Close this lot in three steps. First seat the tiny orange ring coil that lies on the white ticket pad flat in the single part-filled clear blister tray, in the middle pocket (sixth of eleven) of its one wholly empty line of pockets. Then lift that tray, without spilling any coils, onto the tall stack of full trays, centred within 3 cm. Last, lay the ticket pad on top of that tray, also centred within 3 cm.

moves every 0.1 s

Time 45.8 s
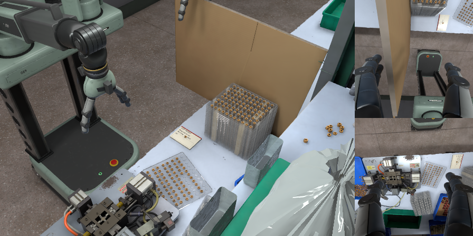C545 R453670429500600500565500576126t500425646i512574647m488574647e435615446 L517652548500600500435500424126t500575645i512426647m488426647e496602557

R500499500 L500499500
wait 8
R500500500t500501500i500499500m500499500
R503503501500501500500t500512500i500488500m500488500
R507508503499502499500
R515518506497504499500t500511499i500489499m500489499
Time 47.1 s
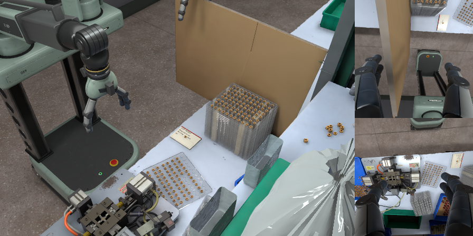C545 R454672430501600499566500575110t500436646i512563647m488563647e436616446 L517652548500600500435500424126t500575645i512426647m488426647e496602557

R523527508496505498500t500502500i500502500m500502500
R531537510495507498500t500501501i500499501m500499501
R536542512495509497500t500499500i500497500m500497500
R539546513494510497500t500502499i500496499m500496499
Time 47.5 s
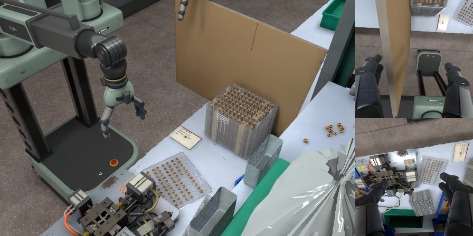C545 R465685433503600493573503569106t500437646i512560647m488560647e443626452 L517652548500600500435500424126t500575645i512426647m488426647e496602557

R540547514494510496500t500503499
R541548514493510496500t500503500i500501500m500501500
R540548514494510496500t500505501i500497501m500497501
R539548513494510497500t500500501i500498500m500498500
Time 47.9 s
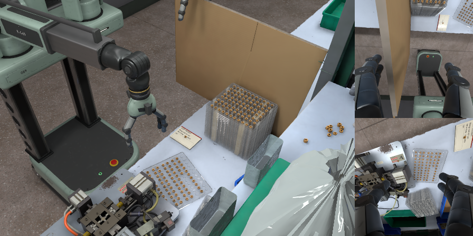C545 R480702438505599485581505559101t500441646i512559647m488559647e454641460 L517652548500600500435500424126t500575645i512426647m488426647e496602557

R537549513494509497500t500502500i500495500m500495500
R535551512495507497500t500498500i500501500m500501500
R531554511496505497500t500500499
R527556509i500502500m500502500
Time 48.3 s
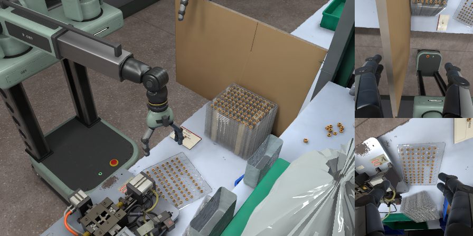C545 R492721442507598479586505551101t500441646i512559647m488559647e465657466 L517652548500600500435500424126t500575645i512426647m488426647e496602557

R523557507
R518552506
R514546504500500500500
R509536503
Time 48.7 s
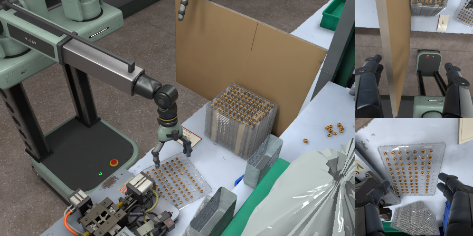C545 R498739444507597479586505551100t500441645i512558647m488558647e472674468 L517652548500600500435500424126t500575645i512426647m488426647e496602557

R505529501
R502521501
R500516500
R499509500
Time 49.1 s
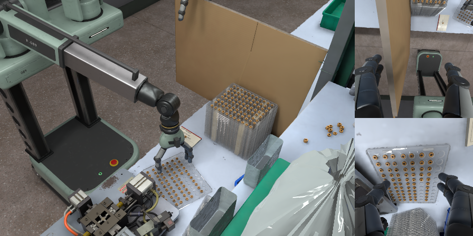C545 R499747444507597479586505551100t500441645i512558647m488558647e473681468 L517652548500600500435500424126t500575645i512426647m488426647e496602557

R499504500
hold
hold
R500499500
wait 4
R499498500
hold
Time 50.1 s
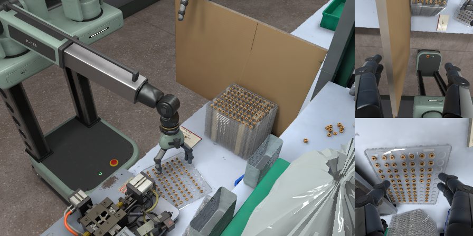C545 R499748444507597479586505551100t500441645i512558647m488558647e473682468 L517652548500600500435500424126t500575645i512426647m488426647e496602557

hold
hold
R500502500
R500506500
R500509501
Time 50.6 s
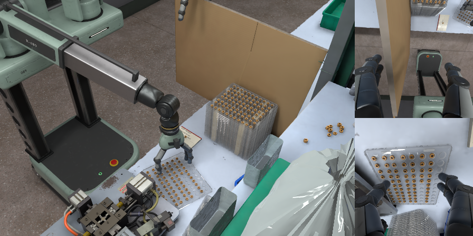C545 R499749444507597479586505551100t500441645i512558647m488558647e473683468 L517652548500600500435500424126t500575645i512426647m488426647e496602557

R500510501
R500509501
R499507501
R497504502
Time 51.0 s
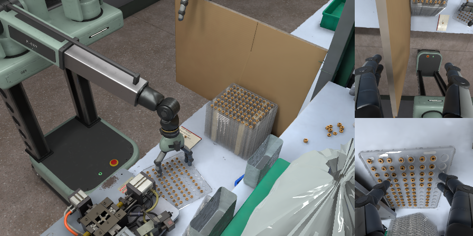C545 R499752445507597479586505551100t500441645i512558647m488558647e473686468 L517652548500600500435500424126t500575645i512426647m488426647e496602557

R495502505
R492501509
R489500513
R487499515
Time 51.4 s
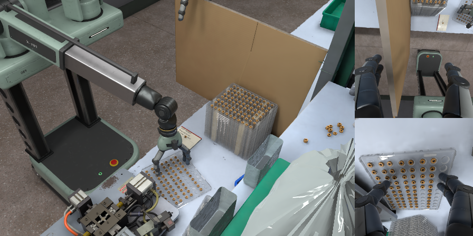C545 R497753447507597479586505551101t500441645i512559647m488558647e471686471 L517652548500600500435500424126t500575645i512426647m488426647e496602557

R486499516
R486499515
R486500515
R486500515
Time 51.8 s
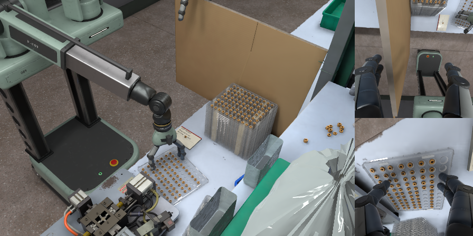C545 R492753453507597478586505551101t500441645i512559647m488558647e466686476 L517652548500600500435500424126t500575645i512426647m488426647e496602557

R486500516
R486499516
R486499516
R486500515
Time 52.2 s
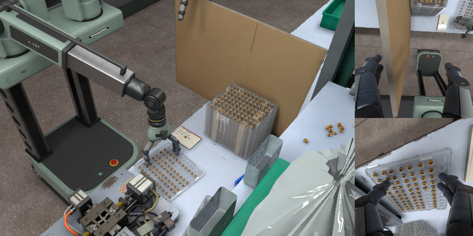C545 R487753458507597478586505551101t500441645i512559647m488558647e461686481 L517652548500600500435500424126t500575645i512426647m488426647e496602557

R487500515
R489500512
R491500509i500499500
R495499505
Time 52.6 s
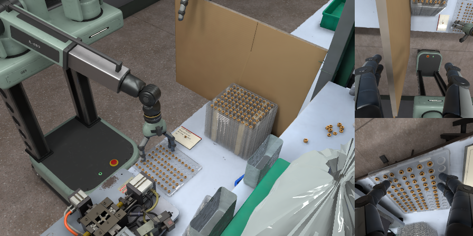C545 R483753462507597479586505551101t500441645i512559647m488558647e457686485 L517652548500600500435500424126t500575645i512426647m488426647e496602557

hold
hold
hold
R497500501
R495500503
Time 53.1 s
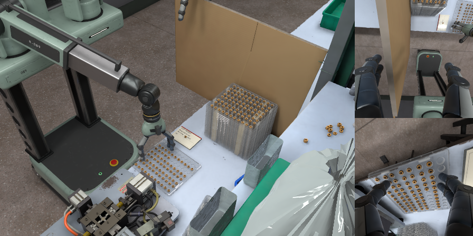C545 R482753463507597479586505551100t500441645i512558647m488558647e456686486 L517652548500600500435500424126t500575645i512426647m488426647e496602557

hold
R497499502i500499500
R499494500
R499488500t500506500i500493500m500495500
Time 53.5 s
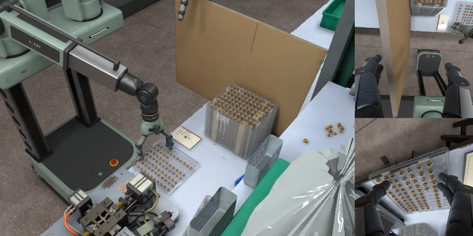C545 R481752464507597479586505551100t500441645i512558647m488558647e455685486 L517652548500600500435500424126t500575645i512426647m488426647e496602557

R500479500t500512500i500488500m500489500
R500474500i500488500m500489500
R503471502t500508500i500488496m500489499
R507472504t500504500i500488490m500489493
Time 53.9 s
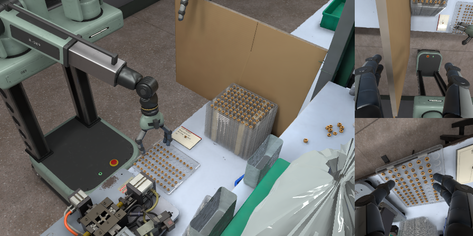C545 R481744464507597479586505551077t500452645i512546646m488547647e455679487 L517652548500600500435500424126t500575645i512426647m488426647e496602557

R510479506501497500500t500504499i500486485m500488489
R512487508502494500500t500505496i500488488m500487486
R513494509502492501500t500508492i500489493m500489490
R515497509502491501500t500509488i500490497m500490493
